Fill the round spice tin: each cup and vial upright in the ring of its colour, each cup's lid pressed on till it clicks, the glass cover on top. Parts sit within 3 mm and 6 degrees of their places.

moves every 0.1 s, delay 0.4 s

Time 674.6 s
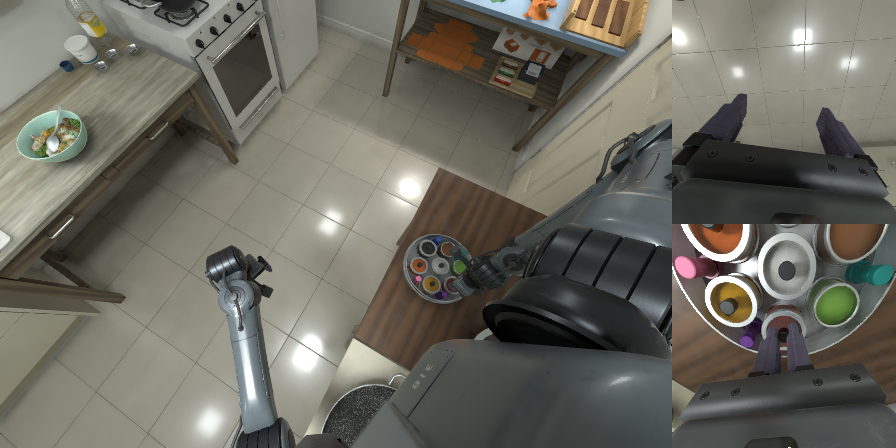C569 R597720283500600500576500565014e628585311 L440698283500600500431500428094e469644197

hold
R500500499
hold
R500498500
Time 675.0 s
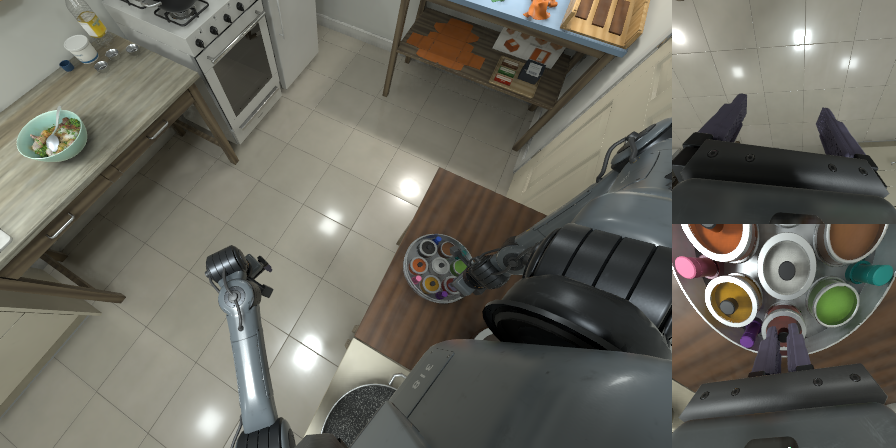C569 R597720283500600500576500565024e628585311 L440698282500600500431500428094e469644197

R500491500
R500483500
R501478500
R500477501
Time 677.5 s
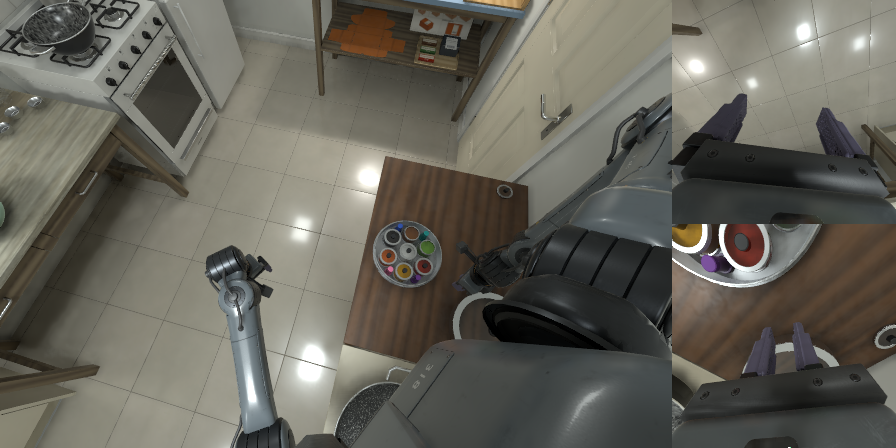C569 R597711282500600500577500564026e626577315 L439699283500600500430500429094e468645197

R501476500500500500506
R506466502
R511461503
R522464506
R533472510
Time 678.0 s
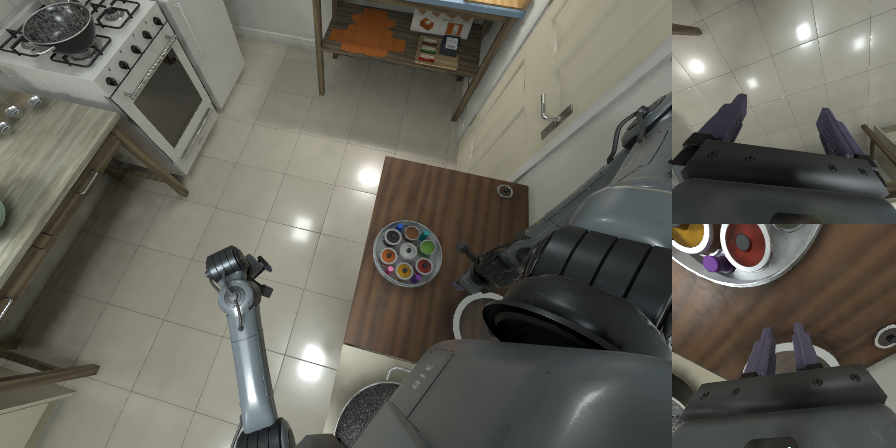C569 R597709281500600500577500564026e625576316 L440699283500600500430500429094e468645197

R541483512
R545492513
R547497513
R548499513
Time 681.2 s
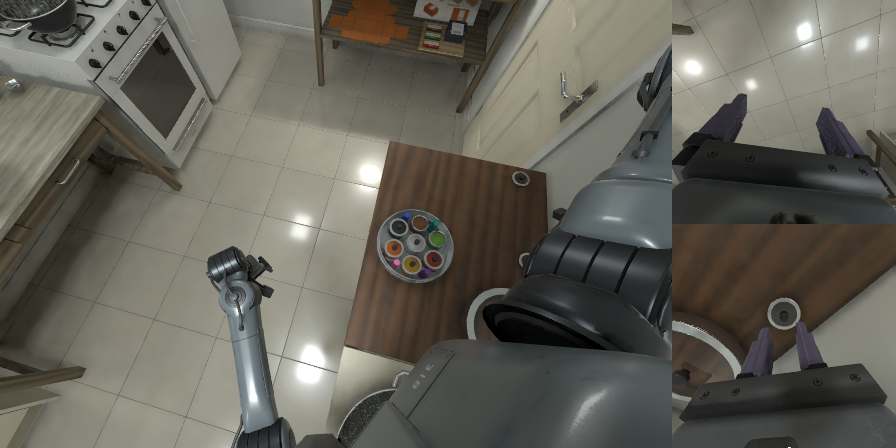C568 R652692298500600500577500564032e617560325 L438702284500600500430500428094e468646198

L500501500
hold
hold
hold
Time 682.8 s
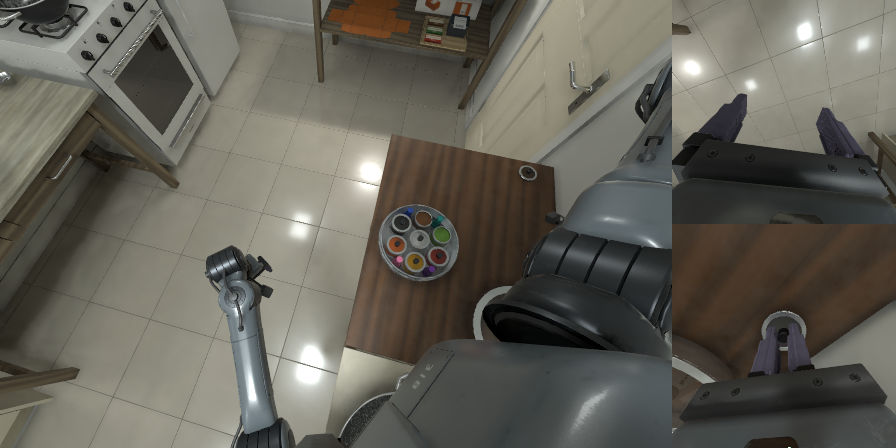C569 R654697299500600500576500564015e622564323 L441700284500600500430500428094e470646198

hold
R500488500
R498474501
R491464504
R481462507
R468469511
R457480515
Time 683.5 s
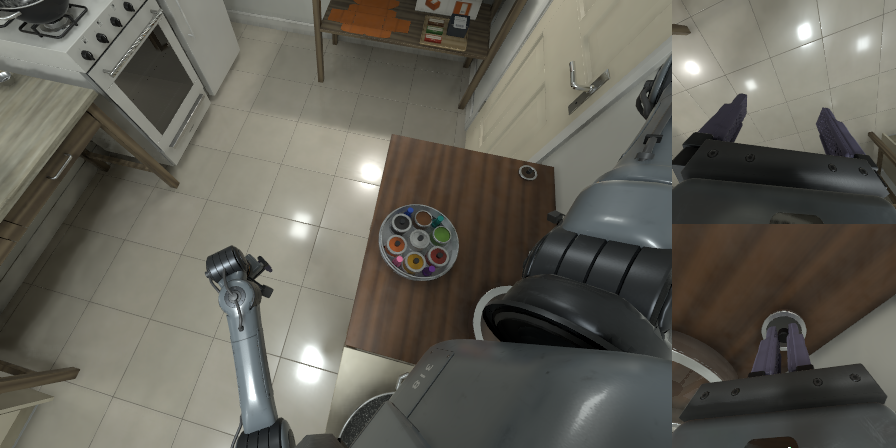C569 R654692299500600500576500564014e620560325 L441700284500600500430500428094e470646198

R452491517
R450497518e476480507
R450500517e476483507 L500500500
R450500517
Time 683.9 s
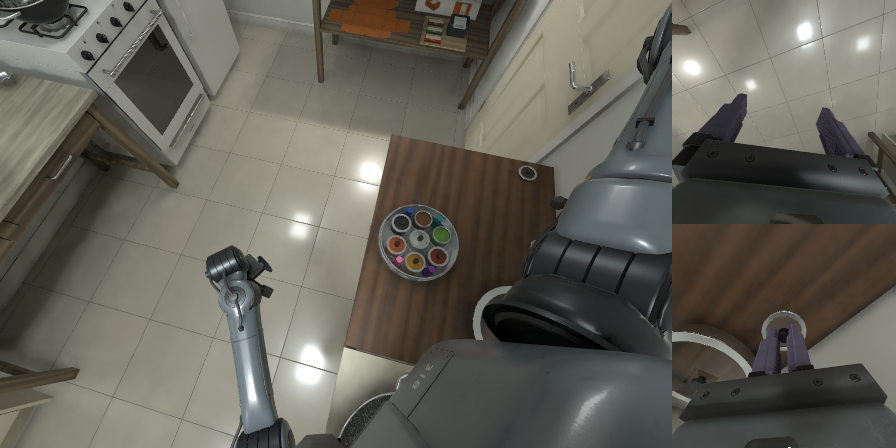C569 R641678304500600500576499564014e608547331 L441700284500600500430500428094e470646198

R450500517
R451500518
R450500518e481489503
R450500517e481492503
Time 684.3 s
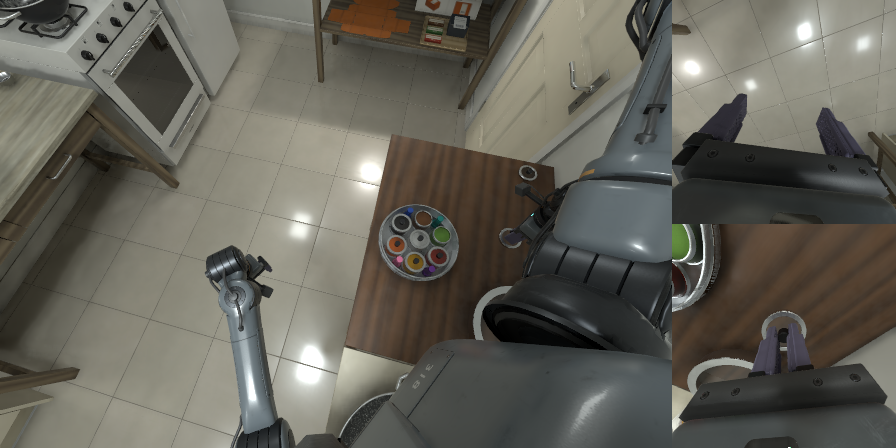C569 R619677310500600500576500564014e598539332 L441699282500600500430500428094e470645196

R450500518e483494503
R451500518e483495503
R452501517e481499505
R454502516e483502505
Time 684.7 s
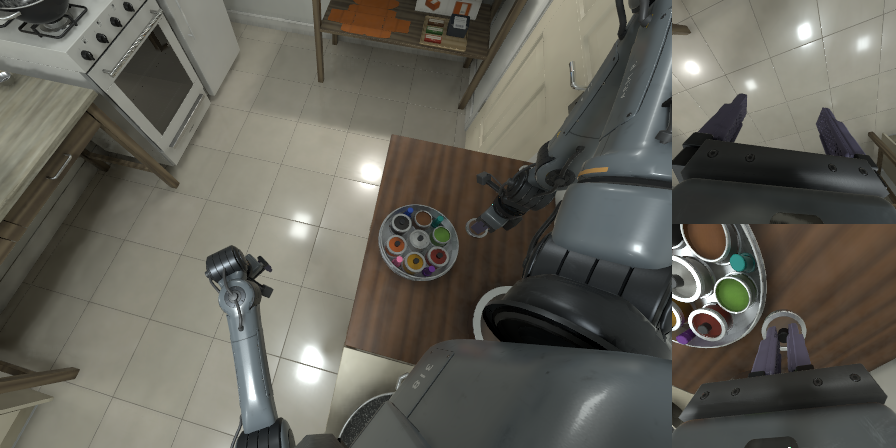C569 R597677318500600500576500565014e590534333 L441700282500600500430500428094e470646196

R463504513e495506504
R474505509e506509502
R486504505e507507501
hold
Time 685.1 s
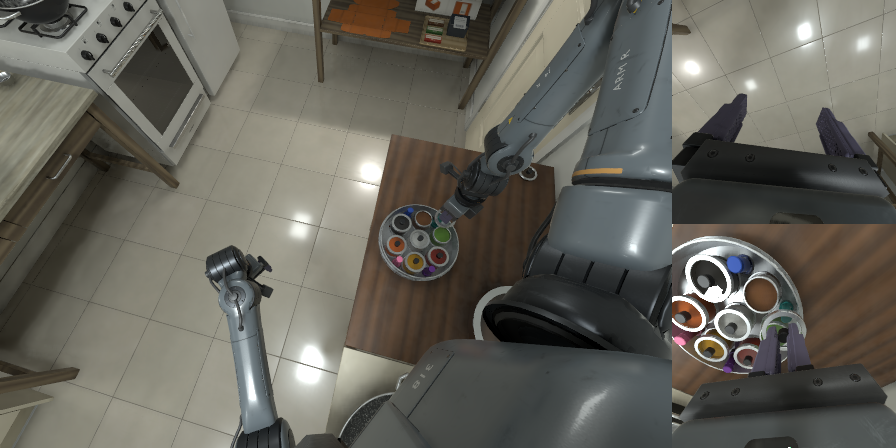C569 R578678324500600500576500565014e584533335 L441699282500600500430500428094e470646196

hold
hold
R501507500
R500514500
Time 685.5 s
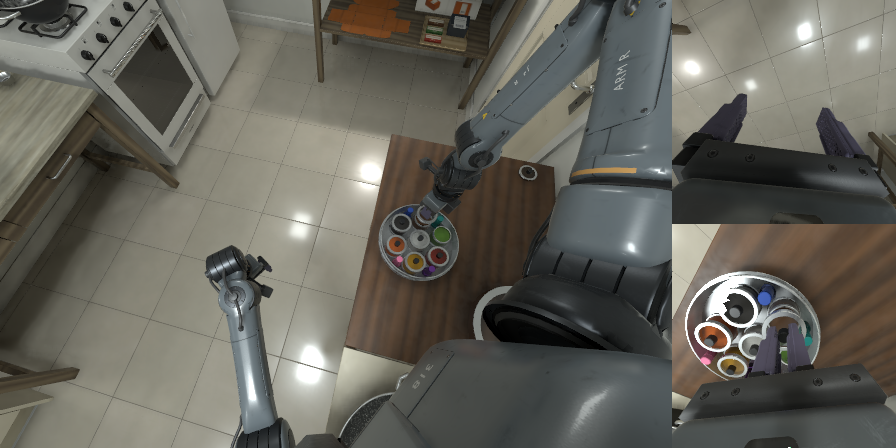C569 R569679328500600500576500565014e584536336 L441699282500600500430500428094e470645196

R500514499
R500510499
R501505500
hold
hold
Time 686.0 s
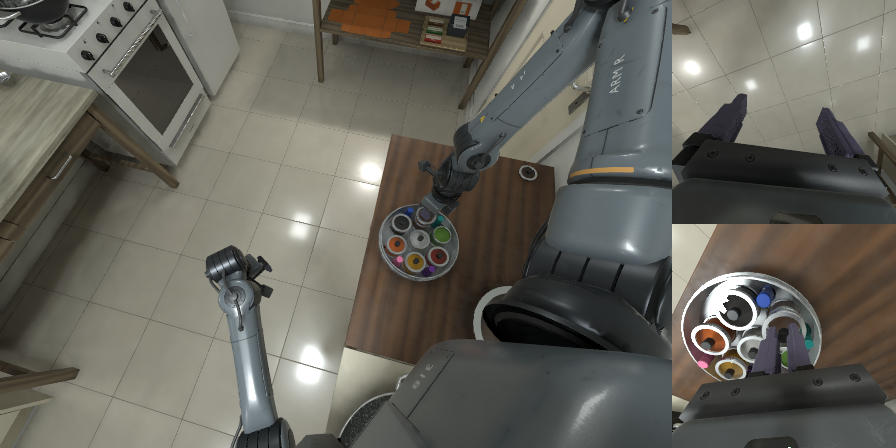C569 R569683328500600500576500565014e585540337 L441699282500600500430500428094e470646196

hold
R499502500
R499503500
R500504500
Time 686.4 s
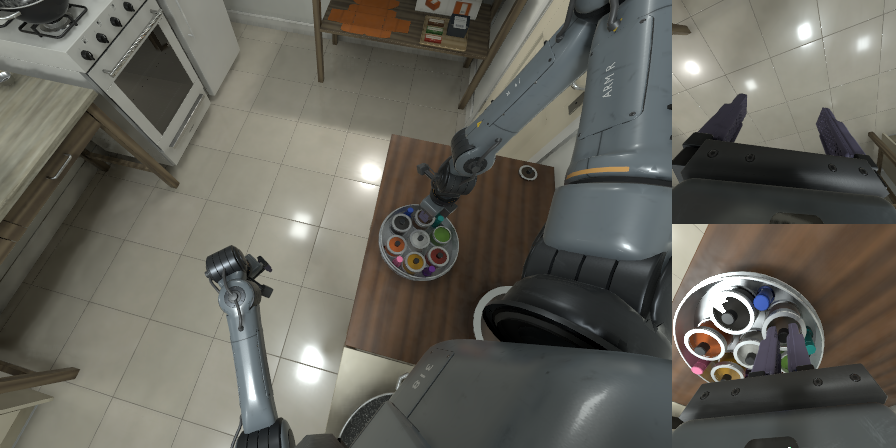C569 R569685328500600500576500565014e586542338 L441699282500600500430500428094e470646196

R500505500e508507500
R500508500e515512499
R500511499e513514500
Re507509500
R499506500
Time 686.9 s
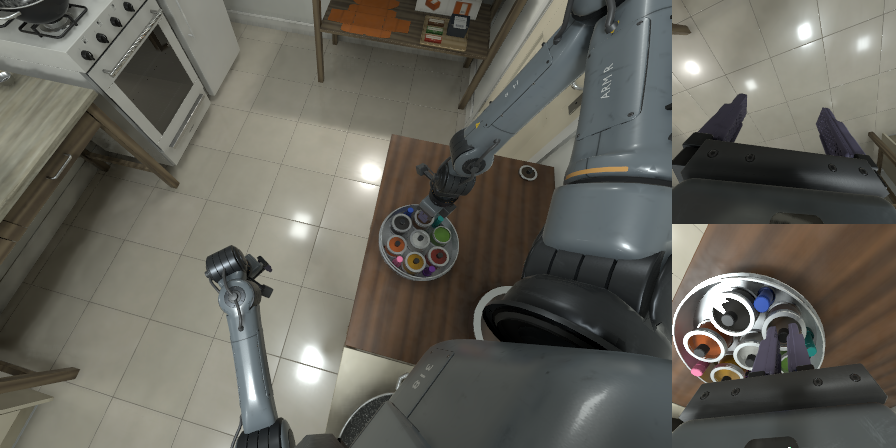C569 R569686328500600500576500565015e587544338 L441699282500600500430500428094e470645196

hold
hold
R499503500
R499501500500500500511
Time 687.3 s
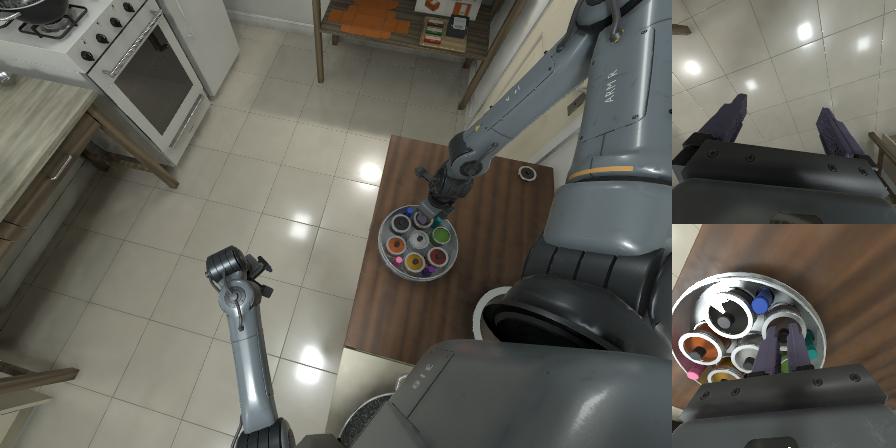C569 R569688329500600500576500565015e590547339 L441700284500600500430500428094e470646198

hold
hold
hold
R500500500
hold
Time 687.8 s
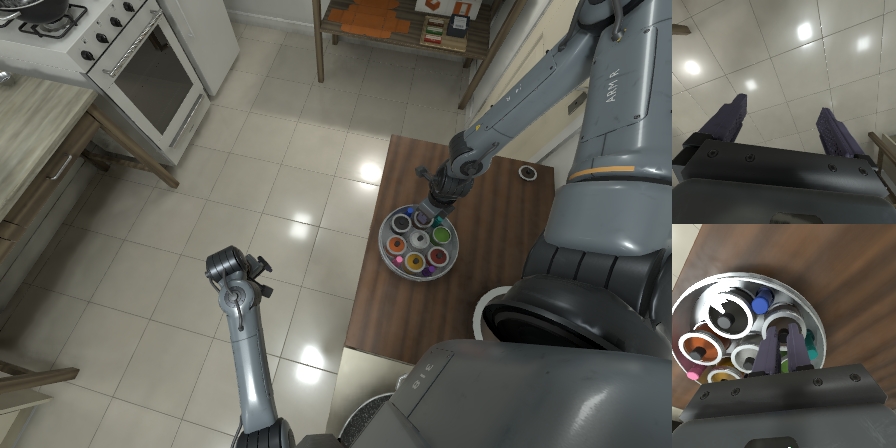C569 R569688330500600500576500565014e590546339 L441700284500600500430500428094e470646198

R500498500500501501500
R500488500500505501500
R503478501500509500506
R516478509500510499500
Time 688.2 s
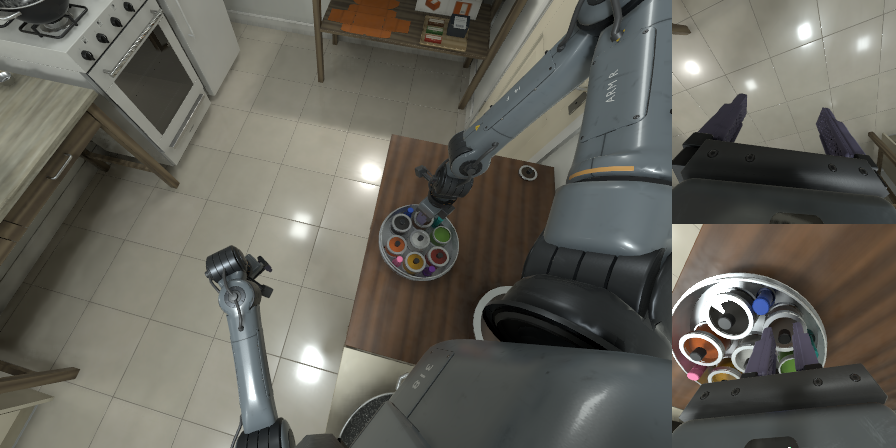C569 R569688330500600500576500565025e590546339 L441700284500600500430500428094e470646198

R532485516500510500500e507478489
R542493519500511500500e509485491
R545498521500511500500e511492493
R546500521500511500500e512497494
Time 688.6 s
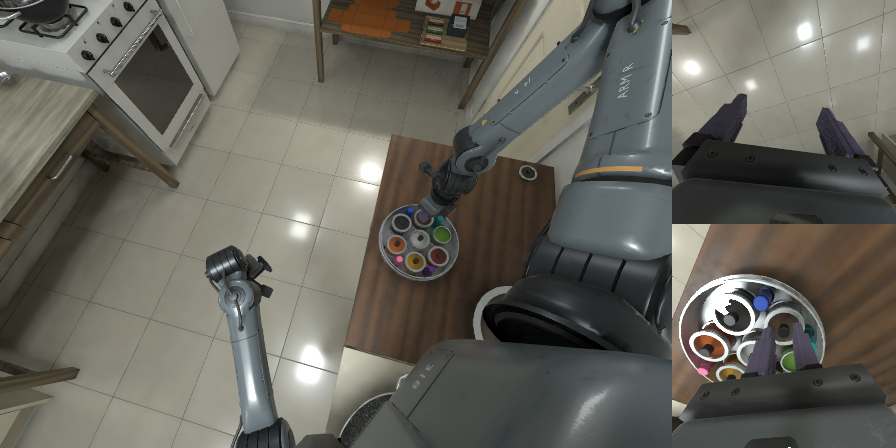C569 R569683330499600500581500559025e591541338 L441700284500600500430500428094e470646198

R547500521500511500500e511500495
R547500522500511500500
R546500522500511500500
R546500521500511500500
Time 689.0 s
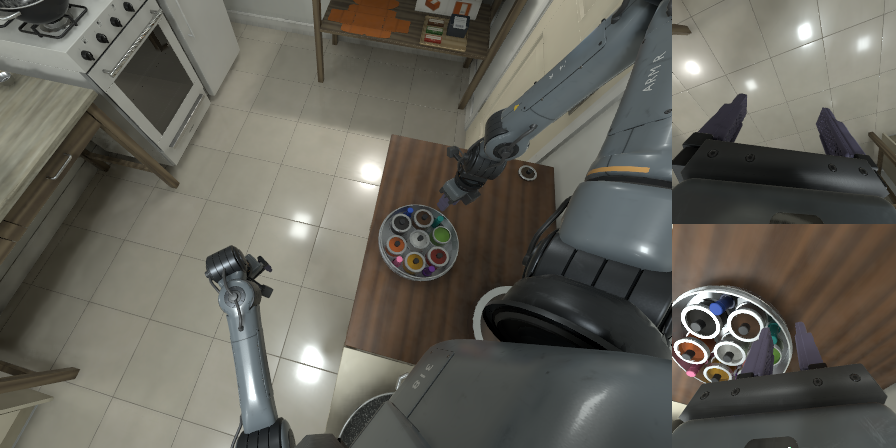C569 R585679338500600500589500545031e595534334 L441700284500600500430500428094e470646198

R546500521500510499500
R546500522500510499500
R546500522500511500500
R546500521501511500500
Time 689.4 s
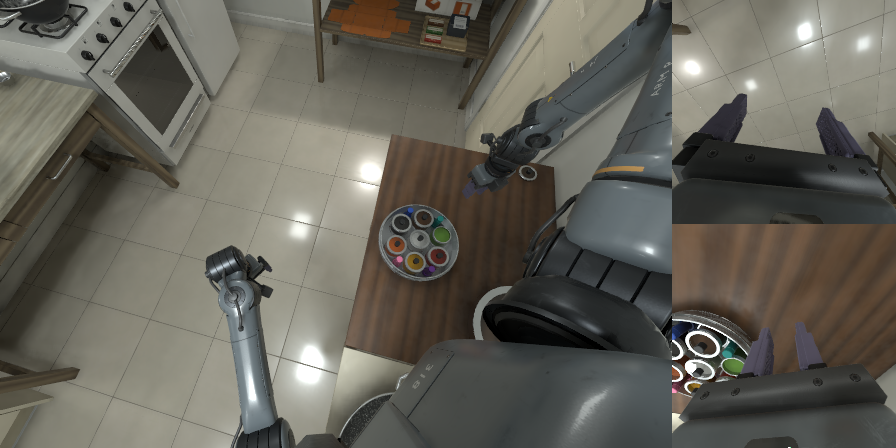C569 R609679348499600500596501527031e602536331 L441700284500600500430500428094e470646198

R546500521501511500500
R546500522500511500500
R546500522500511500500
R546500521500511499500
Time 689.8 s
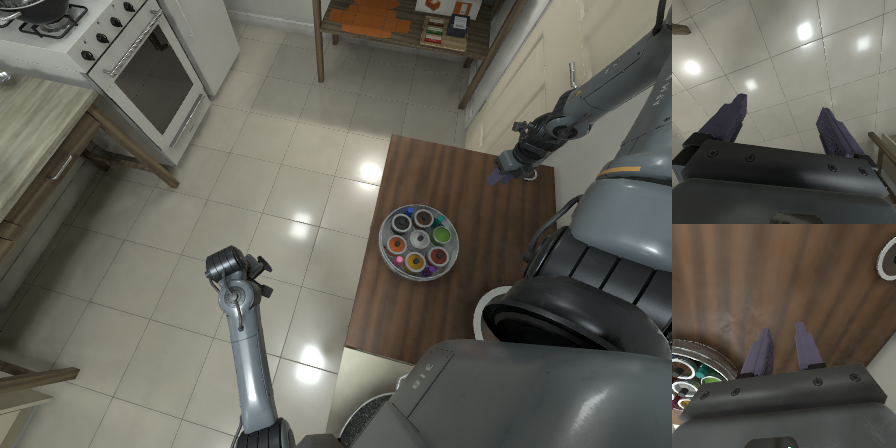C569 R627679357500600500599501513031e607540330 L441700284500600500430500428094e470646198

R545502521500510499500
R541510520501510500500
R534517517501510500500
R522520510501510499500
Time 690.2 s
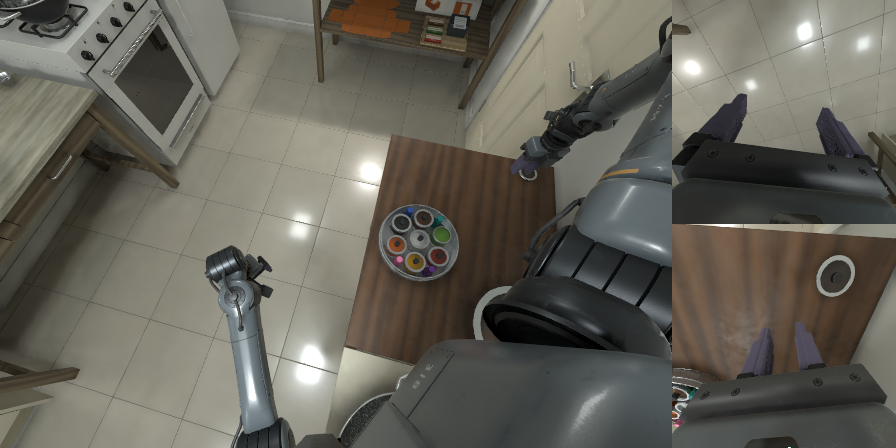C569 R647679366499600500600501496031e614549328 L441700284500600500430500428094e470646198

R512520506501509498500
R503517502500507499500
R497509499
R498502500500501500500
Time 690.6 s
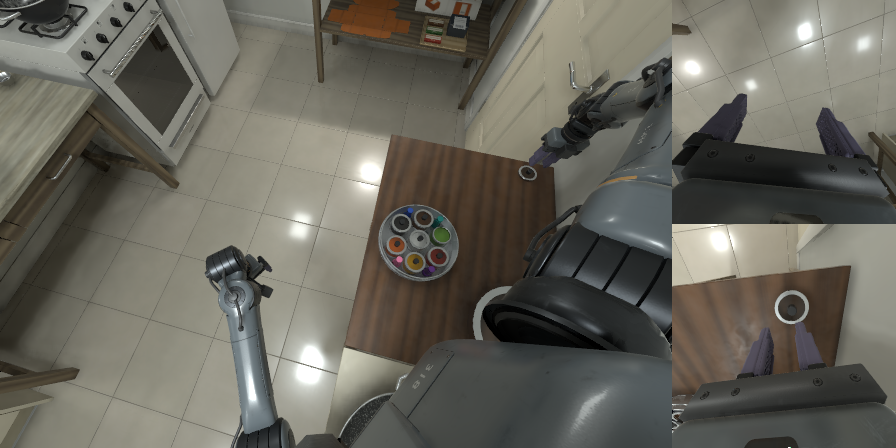C569 R665683374499600500598501481031e622566324 L441700284500600500430500428094e470646198

hold
hold
R501507500
R501515500
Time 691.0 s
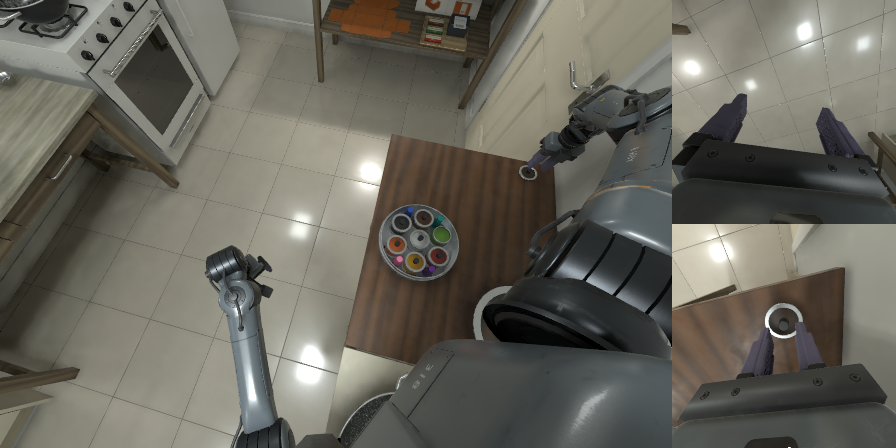C569 R667689375500600500596500471031e623579321 L441700284500600500430500428094e470646198

R498518500
R499515500
R500511501500500499476
R500506501
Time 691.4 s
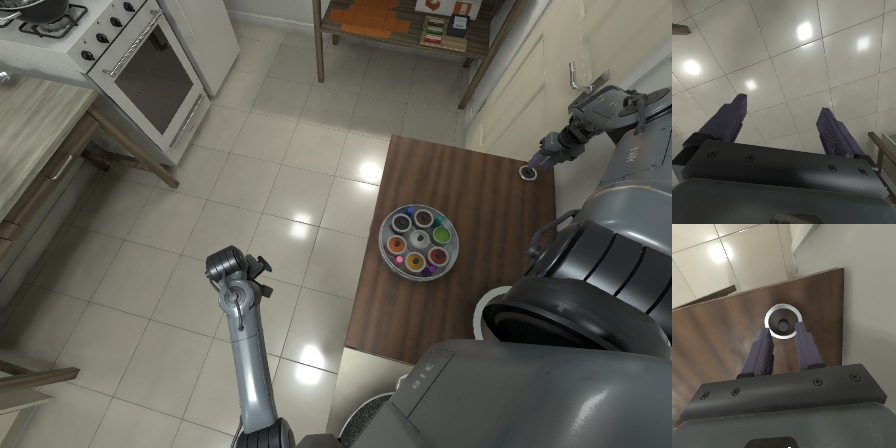C569 R668690375500600500595500470031e623581321 L441700284500600500430500428094e470646198

hold
R500501500
hold
hold
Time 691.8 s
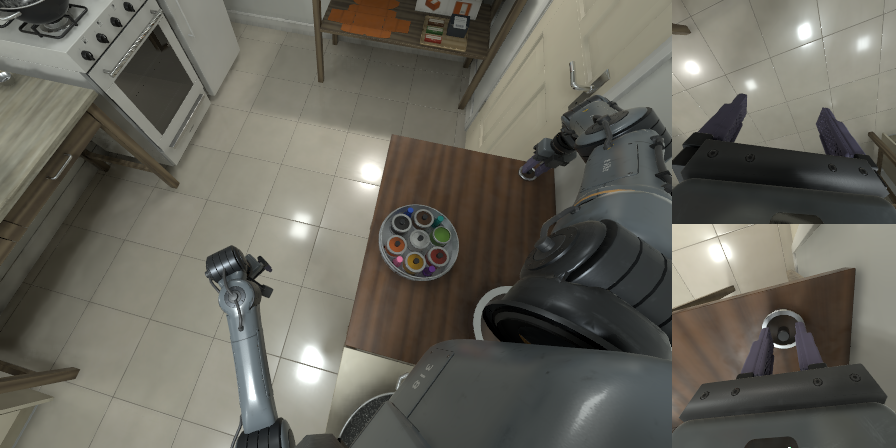C569 R667697375500600500596500470031e619592321 L441700284500600500430500428094e470646198

hold
hold
hold
R500491499e505490500
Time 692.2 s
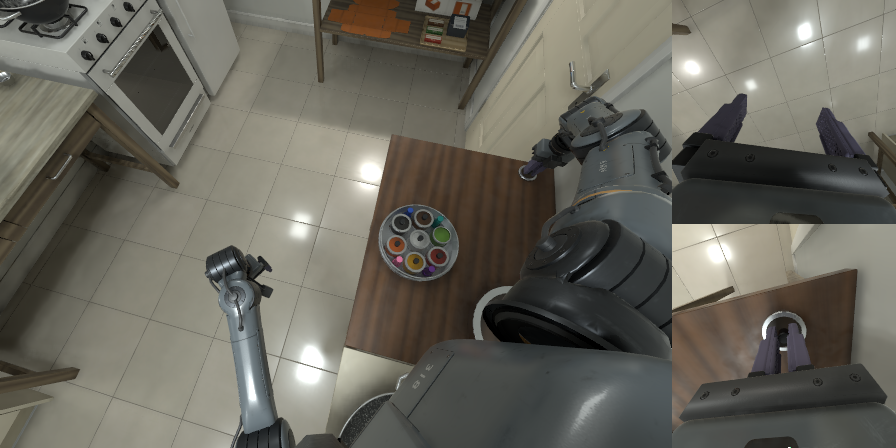C569 R667697375500600500595500470015e619592321 L441700284500600500430500428094e470646198

R500482498
R501479499
R498485499e508485497
R495489498
R493491498
R494490499
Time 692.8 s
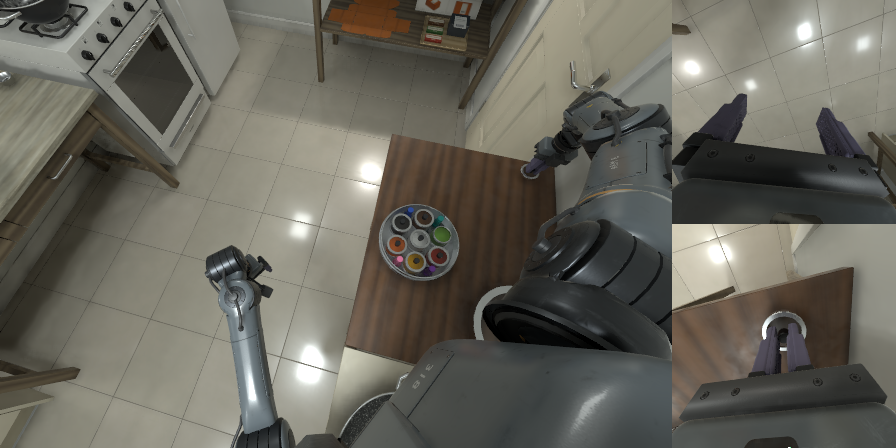C569 R668692373501600500595500470014e623584319 L441699282500600500430500428094e470646196

R495490498
R495491498
R495491497
R494491496500500501500
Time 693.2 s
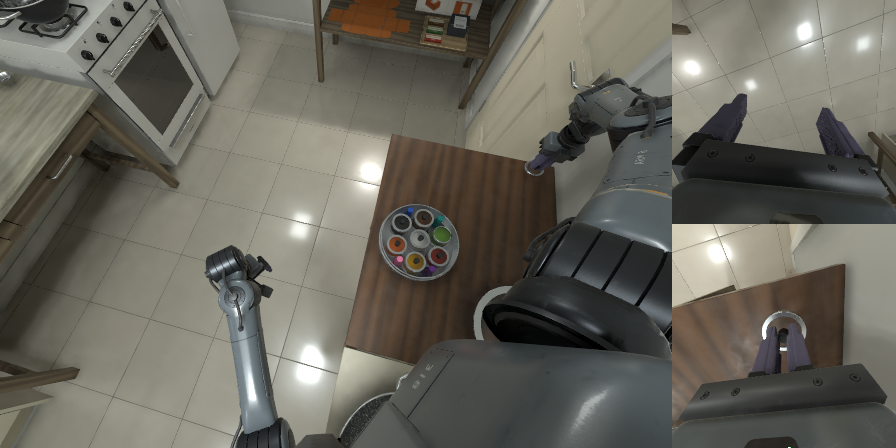C569 R666687372501600500596499471014e625582317 L441699282500600500430500428094e470645196

R495491496
R492492495
R486493492
R484493489e518505473
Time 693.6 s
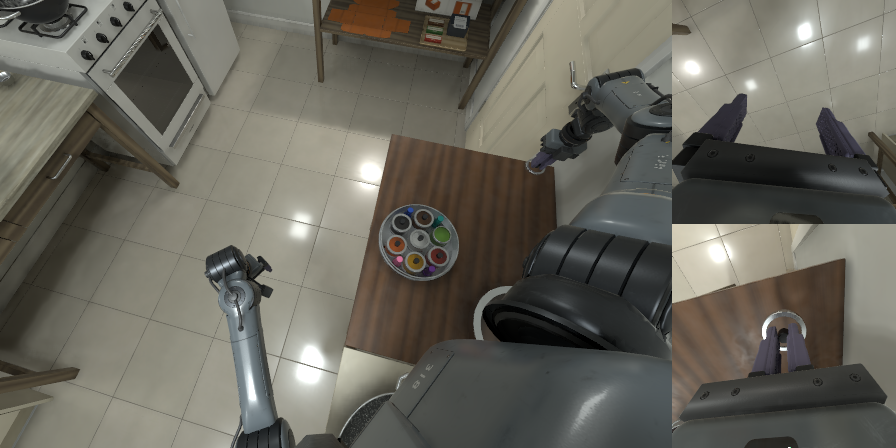C569 R664684371501600500596499471014e627582314 L441699282500600500430500428094e470646196

R483492489e515508474
R482493489e512508476
R474495483e512512471
R463498475e513514465
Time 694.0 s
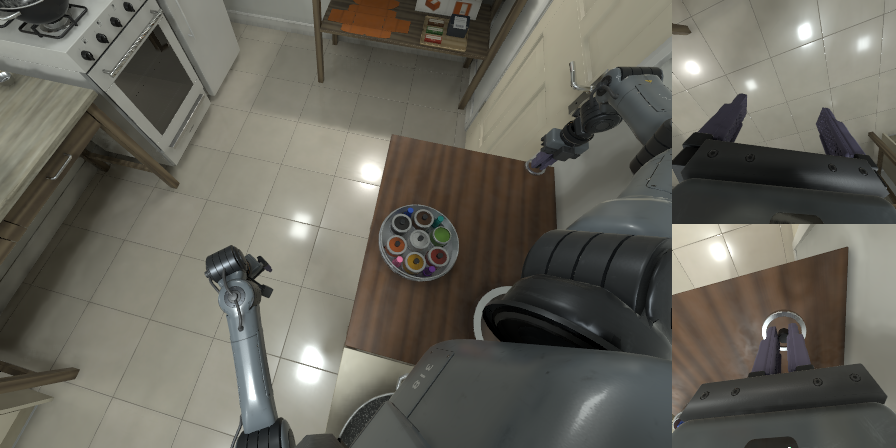C569 R660680368500600500596500471014e635583304 L441699282500600500430500428094e470646196

R457500470
R455500469
R455500470e506506475
R455501470e505503479
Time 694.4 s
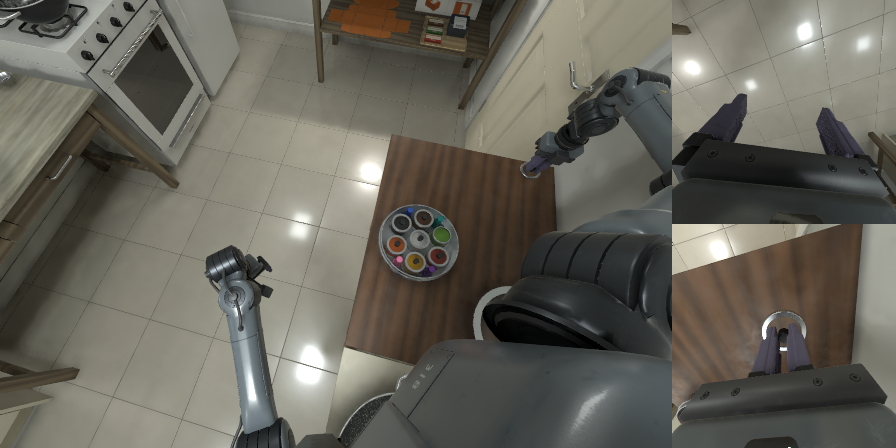C569 R652677363500600500596500471014e639586294 L441699282500600500430500428094e470645196

R455501469
R455501469
R454501469
R454501470e502496496
